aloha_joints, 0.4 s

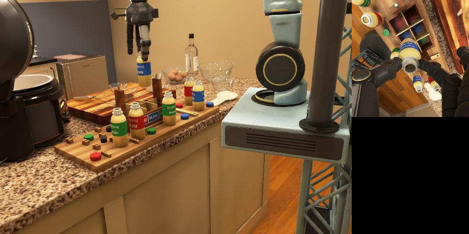R joints -6 1 -8 119 -2 58 48, 541 -20 299, 3 -3 -100, 67 -75 4, 26, tips 0 -26 175, 30 94 176, 0 23 177, -30 98 175. Torso joints 551. Camera -44 982 470, 40 -85 -34, -91 -41 -5
[-0.107, 0.024, -0.133, 2.082, -0.036, 1.008, 0.835, 0.17, 0.000, -0.026, 0.175, 0.030, 0.094, 0.176, 0.000, 0.023, 0.177, -0.030, 0.098, 0.175, 0.551]

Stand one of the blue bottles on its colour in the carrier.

[-0.113, 0.081, -0.122, 2.163, -0.026, 0.860, 0.799, 0.07, 0.000, -0.007, 0.168, 0.030, 0.094, 0.176, 0.000, -0.005, 0.165, -0.030, 0.097, 0.176, 0.551]
